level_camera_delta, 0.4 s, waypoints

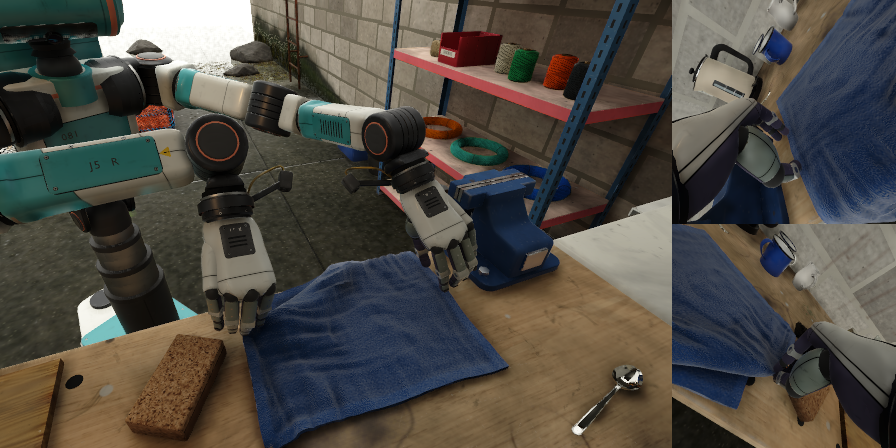R -98 367 298, -7 99 -10, 43 -6 -90, 0, tips 13 39 122, 21 48 119, 2 51 125, -12 48 119, -28 50 106. L 163 372 403, 27 96 2, -34 7 94, 42, tips 15 -19 122, 21 -76 123, 4 -76 123, -13 -76 119, -28 -78 107. Camera 566, 1 58 82, 100 -2 0

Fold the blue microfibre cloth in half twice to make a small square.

R500500500t508539475i497482490m504485492r500500500l500500500 L501520498500500500500t500501500i500500500m500500499r500500500l500500500
